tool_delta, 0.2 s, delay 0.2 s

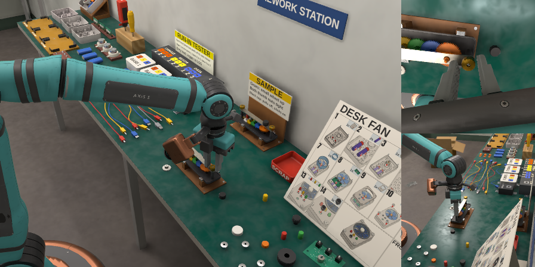R 35 752 855, 0 100 0, 82 0 -58, 27. Camera 1639, 0 60 80, 100 0 0

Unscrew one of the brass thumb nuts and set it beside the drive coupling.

R501500504500500540500
